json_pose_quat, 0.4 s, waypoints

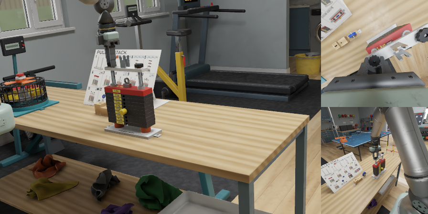R 487 -236 1056, 0 0 -100, -40 -91 0, 33. Base. Camera -536 -1310 1294, 74 61 -28, 61 -78 -9
{"arm": {"position": [0.487, -0.236, 1.056], "rotation": [0.001, -0.978, 0.206, -0.001], "gripper": 0.033}, "base": [0.000, 0.000, 0.000]}

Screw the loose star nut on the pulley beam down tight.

{"arm": {"position": [0.487, -0.236, 1.057], "rotation": [0.002, -0.979, 0.204, -0.001], "gripper": 0.046}}
